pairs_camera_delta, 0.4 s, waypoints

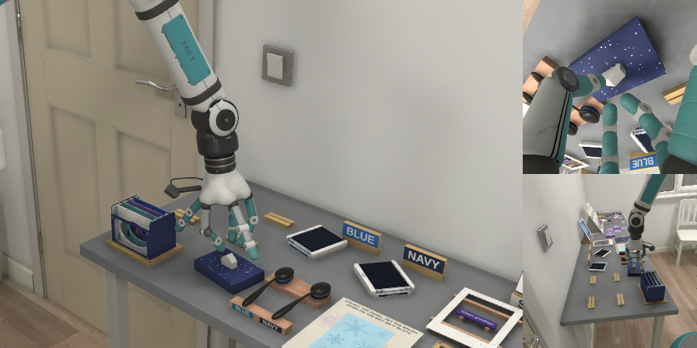R -63 131 1386, 9 94 31, 72 -28 63, 26, tips 0 -21 146, 112 -36 129, 12 17 147, -12 17 147, -113 -37 129. Camera 772, 4 -91 -41

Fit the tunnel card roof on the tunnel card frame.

position x=-2 y=+20 z=+9 rotation rx=+0.2 ry=-0.2 rz=+0.1 grip=-1 thumb thumb_x=+0 thumb_y=+0 thumb_z=+0 index index_x=+0 index_y=+0 index_z=+0 middle middle_x=+0 middle_y=+0 middle_z=+0 ring ring_x=+0 ring_y=+0 ring_z=+0 little little_x=+0 little_y=+0 little_z=+0
